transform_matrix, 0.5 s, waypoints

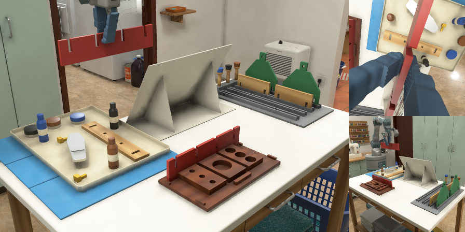R 623 -205 1234, -1 1 -100, 0 100 1, 8. Base. Camera -9 -1193 1513, 62 67 -41, 74 -68 -1
matrix: -1.000 0.005 -0.006 0.623 0.005 1.000 0.010 -0.205 0.006 0.010 -1.000 1.234; gripper: 0.008
base: 0.000 0.000 0.000

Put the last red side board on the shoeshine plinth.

matrix: -1.000 0.005 -0.005 0.623 0.005 1.000 0.011 -0.206 0.005 0.011 -1.000 1.234; gripper: 0.000
base: -0.003 -0.158 0.069
